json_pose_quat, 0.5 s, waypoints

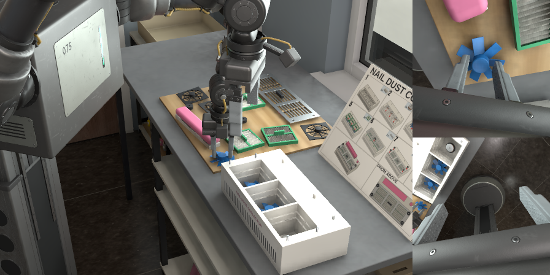R 518 -99 434, 0 0 -100, 0 -100 0, 110. L 346 326 33, 0 0 -100, 97 26 0, 36. Base. Camera 752 -1014 988, -27 80 -54, 95 31 -1
{"right": {"position": [0.518, -0.099, 0.434], "rotation": [0.000, 1.000, 0.000, 0.000], "gripper": 0.110}, "left": {"position": [0.346, 0.326, 0.033], "rotation": [0.001, -0.609, -0.793, -0.001], "gripper": 0.036}, "base": [0.000, 0.000, 0.000]}

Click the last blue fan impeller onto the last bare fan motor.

{"left": {"position": [0.345, 0.326, 0.032], "rotation": [0.000, -0.610, -0.793, -0.001], "gripper": 0.000}}
